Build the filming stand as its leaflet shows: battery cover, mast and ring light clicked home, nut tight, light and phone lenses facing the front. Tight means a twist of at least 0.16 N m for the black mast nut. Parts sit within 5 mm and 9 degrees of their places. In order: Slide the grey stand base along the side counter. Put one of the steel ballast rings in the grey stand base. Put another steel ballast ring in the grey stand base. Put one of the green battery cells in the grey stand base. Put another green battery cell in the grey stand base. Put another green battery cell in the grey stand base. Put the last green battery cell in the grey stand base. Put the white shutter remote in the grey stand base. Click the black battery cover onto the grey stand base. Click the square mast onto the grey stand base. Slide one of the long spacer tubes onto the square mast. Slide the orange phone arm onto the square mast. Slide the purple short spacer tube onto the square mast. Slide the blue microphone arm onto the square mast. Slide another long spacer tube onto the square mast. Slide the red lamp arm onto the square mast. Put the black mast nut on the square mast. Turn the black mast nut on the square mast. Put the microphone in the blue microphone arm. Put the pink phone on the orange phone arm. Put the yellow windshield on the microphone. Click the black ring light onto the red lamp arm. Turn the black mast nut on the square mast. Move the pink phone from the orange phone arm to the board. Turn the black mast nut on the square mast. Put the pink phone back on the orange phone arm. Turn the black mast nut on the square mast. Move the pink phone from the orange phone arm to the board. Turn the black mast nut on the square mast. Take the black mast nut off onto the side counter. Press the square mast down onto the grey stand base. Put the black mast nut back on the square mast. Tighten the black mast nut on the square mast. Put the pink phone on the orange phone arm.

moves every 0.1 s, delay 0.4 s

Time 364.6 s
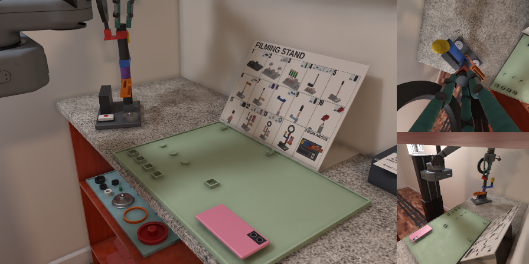C525 R435544552489599499598511516031e438466495

R500490499499499500500
R500490499
hold
hold
R500502498
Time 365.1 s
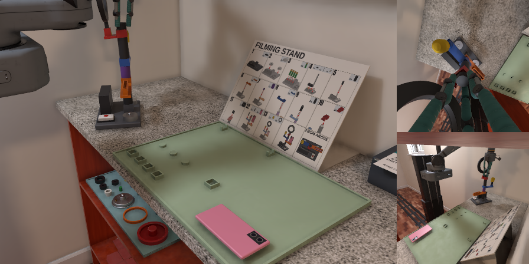C525 R435542552489599498598511517031e438465495

R500507498
R499510499
R500509499
R500508499
R500510499
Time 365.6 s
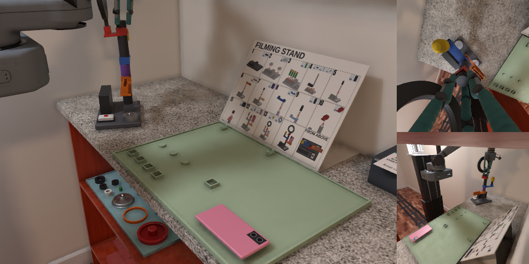C525 R435543552489599498598511517031e438465495

R500513500
R501516500
R501517500
R501518500e501510500
R501518501
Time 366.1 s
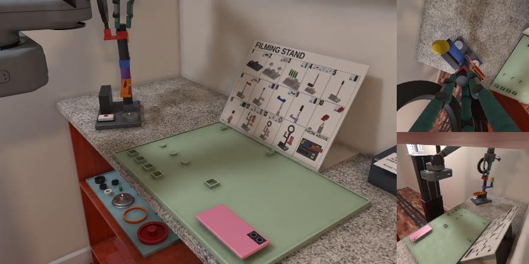C525 R435545551489599499598511517031e438466495

hold
R501517501
hold
hold
hold
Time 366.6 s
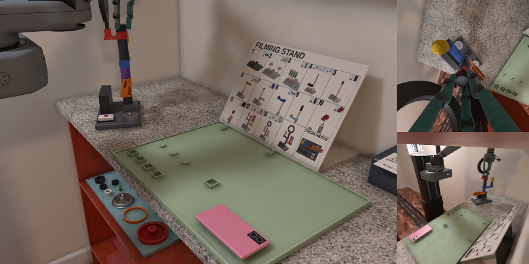C525 R435545552489599499598511517031e438467495

R501512500
R500508500
R500505500
R500503499
R500501499
R500499499
hold
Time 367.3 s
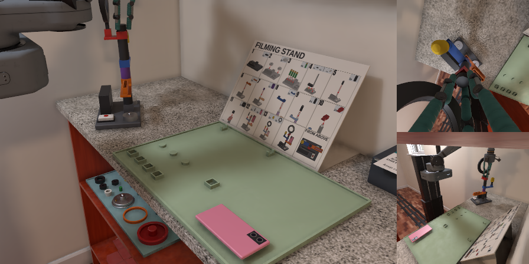C525 R435545552489599498598511517031e438467495

hold
hold
hold
R500499499
R499497499
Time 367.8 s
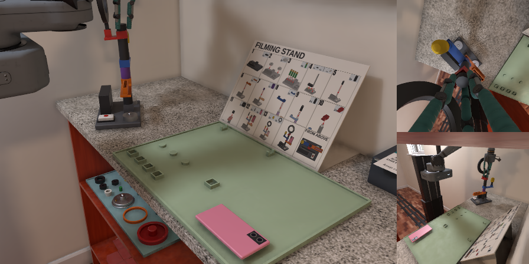C525 R435545552489599498598511517031e438466495

R499497499
R499497499
R500497498
hold
hold
hold
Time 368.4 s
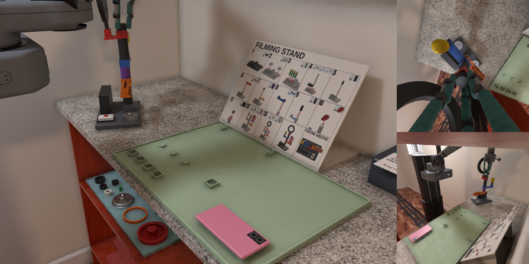C525 R435545552489599498598511517031e437466495

hold
hold
R499498498
hold
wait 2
R499494498e500493501
